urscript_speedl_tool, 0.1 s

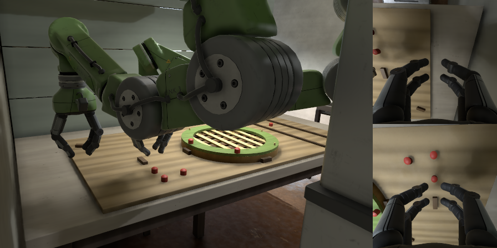R -91 270 755, 1 100 0, -85 1 -52, 24, tips 18 -20 147, 18 20 146, -18 20 147, -18 -20 147. L -255 238 649, 0 100 1, -85 1 -52, 24, tips 19 20 146, 18 -20 147, -18 -20 146, -18 20 147. Base. Camera 350, 1 25 97, 100 -3 0

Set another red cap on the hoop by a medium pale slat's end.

speedl(in_tool([-0.002, -0.001, 0.076, 0.00, 0.00, 0.00]), a=5) # right
rq_move(207) # right
set_thumb([0.000, 0.000, 0.000]) # right
set_index([0.000, 0.000, 0.000]) # right
set_middle([0.000, 0.000, 0.000]) # right
set_ring([0.000, 0.000, 0.000]) # right
speedl(in_tool([0.005, 0.006, 0.002, 0.00, 0.00, 0.00]), a=5) # left
rq_move(206) # left
set_thumb([0.000, 0.000, 0.000]) # left
set_index([0.000, 0.000, 0.000]) # left
set_middle([0.000, 0.000, 0.000]) # left
set_ring([0.000, 0.000, 0.000]) # left
set_base([0.000, 0.000, 0.00])
